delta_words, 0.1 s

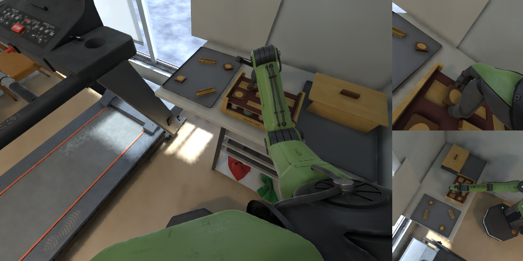R 268 508 581, 1 100 0, 55 0 84, 45, tips 15 16 124, 24 77 125, 7 77 125, -10 41 58. Base. Camera 601, 0 84 54, 100 0 0

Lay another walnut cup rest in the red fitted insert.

R up 8 close 14t501514498i499494499m499494498r500500500 B500500500
